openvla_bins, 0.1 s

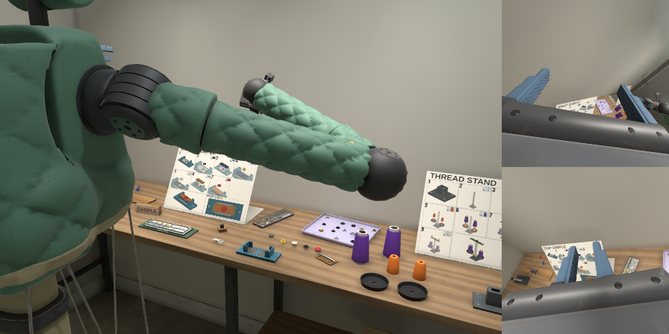R 23 -207 1445, 2 11 99, 96 27 -5, 25. L -599 -477 1703, 92 1 39, 39 -7 -92, 110. Base. Camera 711, -1 -96 -29

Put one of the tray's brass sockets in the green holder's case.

137 144 132 121 134 128 58 128 128 128 128 128 128 255 128 128 128
